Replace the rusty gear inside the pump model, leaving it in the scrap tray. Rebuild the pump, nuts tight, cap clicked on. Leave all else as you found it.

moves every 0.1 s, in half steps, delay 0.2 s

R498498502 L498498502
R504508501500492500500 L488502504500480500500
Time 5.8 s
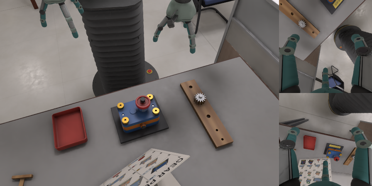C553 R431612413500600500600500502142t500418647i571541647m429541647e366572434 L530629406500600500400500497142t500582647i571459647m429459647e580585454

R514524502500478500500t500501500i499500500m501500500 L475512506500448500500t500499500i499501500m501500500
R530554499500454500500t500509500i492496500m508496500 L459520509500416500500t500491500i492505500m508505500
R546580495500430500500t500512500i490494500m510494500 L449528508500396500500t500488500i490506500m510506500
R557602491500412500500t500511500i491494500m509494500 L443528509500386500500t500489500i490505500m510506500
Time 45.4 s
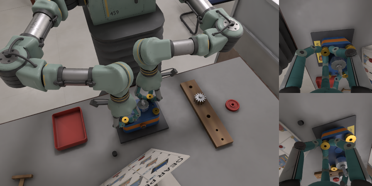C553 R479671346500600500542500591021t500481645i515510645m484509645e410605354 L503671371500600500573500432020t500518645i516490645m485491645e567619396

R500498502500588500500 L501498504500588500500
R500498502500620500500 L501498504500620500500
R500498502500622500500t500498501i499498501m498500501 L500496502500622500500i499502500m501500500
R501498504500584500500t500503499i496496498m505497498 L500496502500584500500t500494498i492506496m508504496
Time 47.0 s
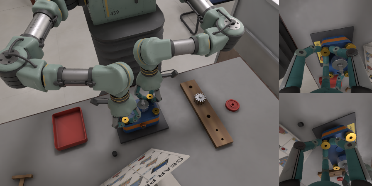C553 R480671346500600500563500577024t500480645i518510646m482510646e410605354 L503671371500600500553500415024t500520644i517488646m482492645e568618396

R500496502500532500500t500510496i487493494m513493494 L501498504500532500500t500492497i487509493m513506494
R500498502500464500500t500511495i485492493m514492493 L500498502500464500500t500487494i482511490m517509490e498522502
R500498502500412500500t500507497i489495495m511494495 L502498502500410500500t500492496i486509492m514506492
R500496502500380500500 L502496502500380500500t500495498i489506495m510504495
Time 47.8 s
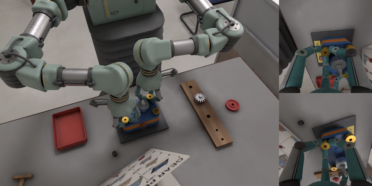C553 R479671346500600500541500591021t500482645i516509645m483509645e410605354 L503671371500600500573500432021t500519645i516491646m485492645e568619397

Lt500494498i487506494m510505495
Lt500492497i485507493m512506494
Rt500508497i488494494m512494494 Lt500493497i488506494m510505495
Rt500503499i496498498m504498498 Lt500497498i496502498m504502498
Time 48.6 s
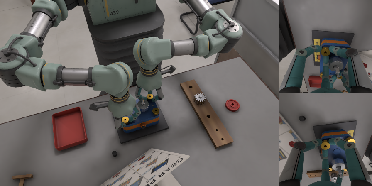C553 R479671346500600500536500593023t500481645i518509646m483510645e410604354 L503671371500600500577500436023t500520645i518490646m484492645e567620397

R500498502500622500500i498500500 L500496502500620500500t500499502i501499501m499498501e503464495
R501498504500584500500t500506498i491496497m508496497 L500496502500584500500t500502501i499500500m500499501
R500498502500532500500t500512495i485492492m514492493 L500498502500532500500t500497499i493504497m507503498
R501498504500464500500 L500498502500464500500t500489495i484509492m516508492
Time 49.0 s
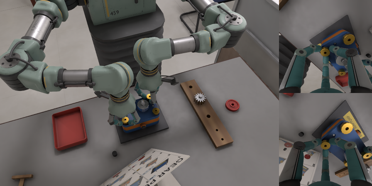C553 R479671346500600500588500548024t500480646i518510646m482510645e410608355 L503671371500600500518500402025t500520646i519489646m482491646e568613396

R500496502500412500500t500507497i488495495m509494496 L500498502500410500500t500486493i481512489m519511489
R500496502500380500500i489495495 L500496502500380500500t500488494i481510490
R500496502498378500500t500505498i492496497m508496497 L500496502500378500500t500491496i485507493m513507493
R502496502498416500500t500502500i498498499m503499499 L501496504500416500500t500497499i495502498m504502498
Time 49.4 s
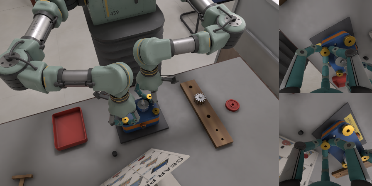C553 R479671346500600500572500569021t500482645i516509645m483508645e410608355 L503671371500600500543500410020t500518645i517491646m485492645e568615396

R502496502500468500500t500499500i501500500m500501500 L501496504500468500500t500501500i501499500m499499500
R502498502500536500500 L501496504500536500500t500502500i502499500m498499500
R500498502500588500500 L500498502500588500500m499499500e504478497
R501498504500620500500 L502498502498620500500
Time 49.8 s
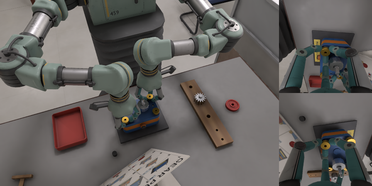C553 R479671346500600500536500593023t500480646i518510646m483509645e410604354 L503671371500600500577500436023t500520646i518491646m484491646e567619397

R501498504500622500500t500499501m500500501 L502498502498622500500t500498501i501499501m499498501
R500498502500584500500t500504499i493497498m506496498 L500496502500584500500t500499500i496502499m503501499
R500498502500532500500t500510496i487493494m512493494 L501498504500532500500t500493497i488506495m511506495
R500496502500464500500t500512495i485493493m514492493 L501498504500464500500t500487494i481510490m518511490
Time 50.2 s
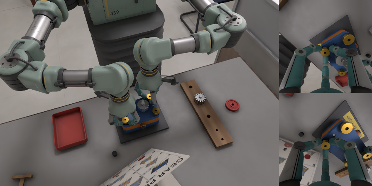C553 R480671346500600500588500548025t500479646i518509646m483510646e410608355 L503671371500600500518500402026t500520646i519490646m482490646e568614396

R500496502500412500500t500508496i489495495m510494495 L500498502500412500500t500490495i484508492m515508492
R500496502500380500500 L500496502500380500500t500490496
R500496502498378500500t500506497i492496496m508496496 L500496502500378500500t500495498i491504496m509504496e495542505
R500496502498416500500t500502499i497499499m503498499 L501496504500416500500t500498500i497502499m503502499
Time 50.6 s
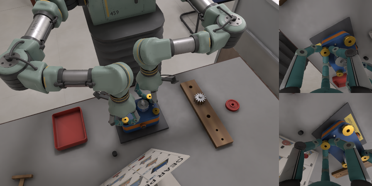C553 R479671346500600500572500569021t500481645i516509645m484509645e410608355 L503671371500600500542500409020t500518645i517491646m485492645e568614396

R500496502500468500500t500499500i501500500m499500500 L501498504500468500500t500501500i501500500m499500500
R501496504500536500500t500498500i501500500m499501500 L501498504500536500500t500501500i501499500m499499500
R500498502500588500500i501500500 L500498502500588500500t500501499
R501498504500620500500 L500498502500620500500
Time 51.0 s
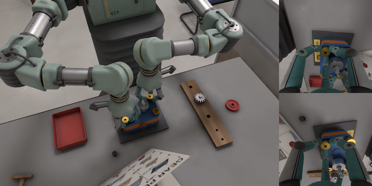C553 R479671346500600500536500593023t500480646i517509646m483510646e410604354 L503671371500600500577500436023t500520646i518491646m483491646e567620397

R500498502500622500500t500502501i501502501m502499501e506526501 L500496502498622500500t500502501i500499501m499499501
R500498502500584500500t500501500i496499499m503498499 L500496502498584500500t500496499i493503497m506503497e504482499
R500496502500532500500t500507497i489495495m510494495 L500496502500532500500t500490496i486508493m513507493
R501498504500464500500t500512494i483490491m516490491 L501500504500462500500t500486494i481511490m518510490
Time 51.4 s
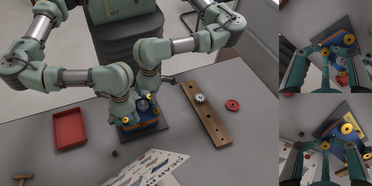C553 R479671346500600500588500548025t500479646i518510646m483510646e410608355 L503671371500600500517500402026t500521646i519490646m483490646e568613396

R500496502500412500500t500510496i486492493m513492493 L500496502500410500500t500493497i488506494m511505495
R500496502498380500500t500509496 L502496502500380500500
R500496502498378500500t500507497i491495495m510495495 L502498502500378500500t500495498i491504496m508503497
R500496502500416500500t500502499i497498499m504498499 L501498504500416500500t500498499i497502499m503501499
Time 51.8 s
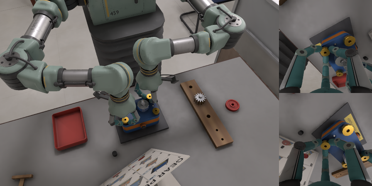C553 R479671346500600500572500569021t500481645i516509645m484509645e410607354 L503671371500600500543500410020t500518645i517491645m485492645e568615396

R500496502500468500500t500499500i501500500m499500500 L501498504500468500500t500501500i501500500m500500499
R500496502500536500500t500499500i501500500m499501500 L501498504500538500500m499500500
R500496502500588500500 L500498502500590500500
R501498504500620500500 L500498502500620500500m501500500
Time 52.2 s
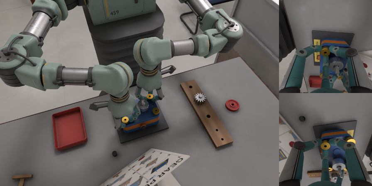C553 R479671346500600500536500593023t500480645i517510646m483509646e410603354 L503671371500600500577500437023t500520645i518491646m484492645e567620397

R500498502500622500500t500501501i501502501m498501501 L500496502500620500500t500502501i499500500m501498500
R500498502500584500500t500501500i496499499m503498499 L500496502498582500500t500497499i493504497m507502498
R500498502500532500500t500507497i489495495m510494495 L500496502500532500500t500491496i486508493m512506494
R501498504500464500500t500512494i483490491m517490491 L500498502500464500500t500487494i482510490m517509491e498524502
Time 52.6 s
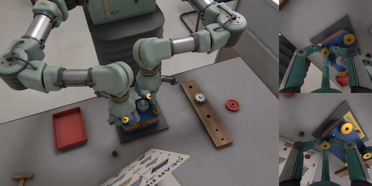C553 R479671346500600500588500548025t500480646i518510646m482511646e410608355 L503671371501600500518500402025t500521646i518490646m483491645e568613396

R501498504500412500500t500508497i488493494m511494495 L502496502500412500500
R500496502500380500500t500507497i490494495 L500496502498380500500t500494498i489507495m510504495
R500496502500378500500t500505498i493495497m508497497 L500496502498378500500t500496498i491505496m508503496
R500496502498416500500t500502499i497498499m503499499 L501496504500416500500t500498499i497502499m503501499
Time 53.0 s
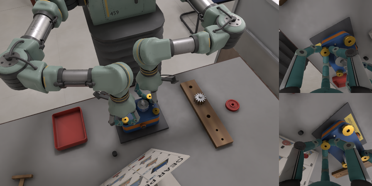C553 R479671346500600500573500569021t500481645i515509645m483508645e410607354 L503671371500600500542500409020t500518645i516490645m485493645e568615396

R501496504498468500500t500499500i501500500m499500500 L501498504500468500500t500500499i500499500m499500500
R501496504500536500500 L501498504500536500500
R500498502500588500500 L501498504500588500500
R500498502500620500500 L500496502500620500500t500499500
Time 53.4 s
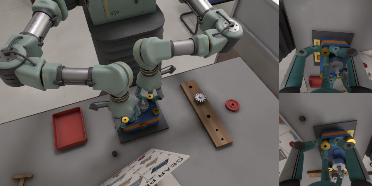C553 R479671346500600500536500593024t500480646i516510646m482508646e410603354 L503671371500600500577500436023t500520645i518490646m484492645e567620397

R500498502500622500500t500502501i501501501m499503501 L500496502500622500500t500503502i499501500m501498501
R500496502500584500500t500501500i496499499m504499499 L502496502500584500500t500498500i494505497m507501498
R500498502500532500500t500507497i489494495m511495495 L502498502500532500500t500492497i487509493m513506494
R500498502500464500500t500511495i484491492m516491492 L500498502500464500500t500487494i482511490m518509490
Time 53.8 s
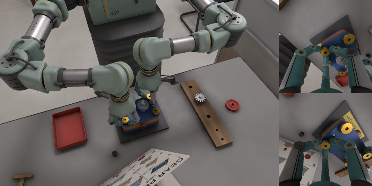C553 R479671346500600500588500548025t500480646i518510646m481510646e410608355 L503671371501600500518500402025t500521646i518489646m483491646e568613396

R501498504500412500500t500508497i488493494m511494495 L500498502500410500500t500494497i489507494m511505494e499536504
R500496502500380500500t500507497m511495495 L500496502500380500500
R500496502500378500500t500505498i492495496m509497497 L500496502498378500500t500496498i491505496m508504496
R500496502500416500500t500502499i497498499m503499499 L500496502498416500500t500498499i497501499m503501499
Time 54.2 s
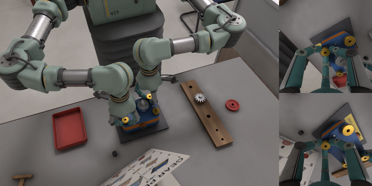C553 R479671346500600500573500569021t500481645i515509645m483508645e410607354 L503671371500600500543500410021t500519645i516491645m485492645e568614396

R501496504498468500500t500499500i501500500m500501500 L500498502500468500500t500501500i500499500m499500500
R501498504498536500500t500498500i502500500m499501500 L500498502500536500500i500499500
R500498502500588500500 L500498502500588500500
R500498502500620500500 L501496504500620500500
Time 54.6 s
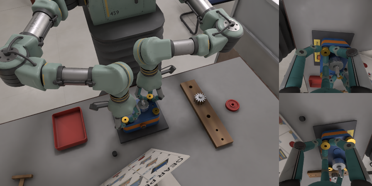C553 R479671346500600500536500593023t500480646i516510646m482508646e410603354 L503671371500600500577500436023t500521645i517490646m484492645e567619397

R500498502500622500500t500498501i498499501m502500501 L501496504500622500500t500499502i502500501m499497501e506464497
R500496502500584500500t500503499i494497498m506498498 L502498502500584500500
R500498502500532500500t500509497i487493494m513494494 L502498502500532500500t500501500i498503499m502499500
R500498502500464500500t500514493i482490489m518490489 L500498502500464500500t500493497i488507495m511506496
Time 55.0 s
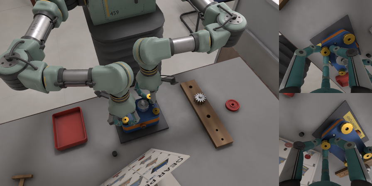C553 R479671346500600500588500548025t500478646i517510647m482510646e410608354 L503671371500600500518500402025t500521646i518488646m483491646e568613396

R500496502500412500500t500510496i485493492m514492492 L500496502500412500500t500488494i482511491m518510491
R500496502500380500500i486492492 L498498502500380500500t500493497i489506495m511506495
R500496502500378500500m515493492 L500496502500378500500t500493497i487505494m511507494
R500496502500416500500t500510495i484490491m517492491 L500498502498416500500t500491496i485505493m513509493
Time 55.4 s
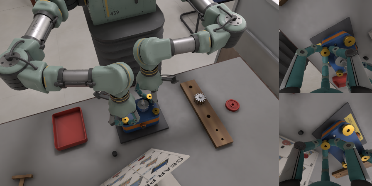C553 R479671346500600500573500569020t500482645i515509645m484509645e410607354 L503671371500600500542500409020t500519645i517492646m485491646e568614396

R500496502500460500500t500511495 L500498502498460500500t500490496i483506492m514510492
Lt500491496i485505493m513509493
L500496502500498500500t500492497i485504494m511509494
hold
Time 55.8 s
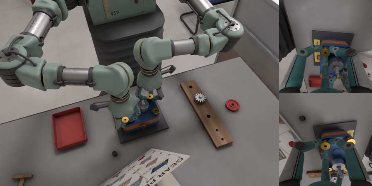C553 R479671346500600500533500594020t500482645i516509645m484509645e410603354 L503671371500600500579500439020t500519645i517493646m485491646e568619397

Li485503494
hold
hold
R498494502 Lt500491496i485505493m513509493
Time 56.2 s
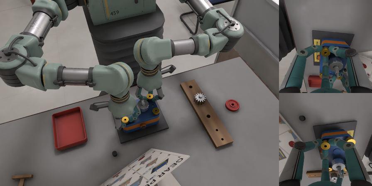C553 R480671346500600500533500594020t500482645i516509645m484509645e410603354 L503671371500600500580500439021t500519646i516492646m484491646e568619397

Rm517493491 Lt500490495i483506491m515510491
Lt500488494i481507490m517511490
Lm518511489
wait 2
Rt500505498i492495496m509496496 Lt500494497i490504495m509506495
R498496502500508500500t500499500i499500500m501500500 L498498502500508500500t500500501i499500500m500500501
R498496502500546500500t500499500i501501500m499501500 L498498502500546500500t500502500i501499500m499499500e500492498
R500496502500588500500t500499500 L498498502500590500500t500502500i502499500m498499500
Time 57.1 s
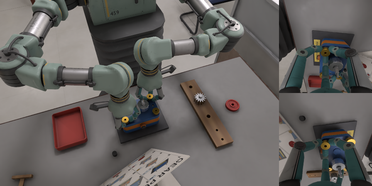C553 R479671346500600500533500594021t500482645i516509646m484509645e410603354 L503671371500600500579500439020t500518645i516492646m484491646e568619397

R500498502500618500500 L500498502500620500500t500501499
R500498502500620500500i498499499m501499499 L500498502500620500500t500499500i497501499m503501499
R500498502500584500500t500505498i490495496m509495496 L502496502500584500500t500493498i489506496m511506496
R500498502500532500500t500511495i483491491m515490492 L500496502500532500500t500488495i483510491m517510491
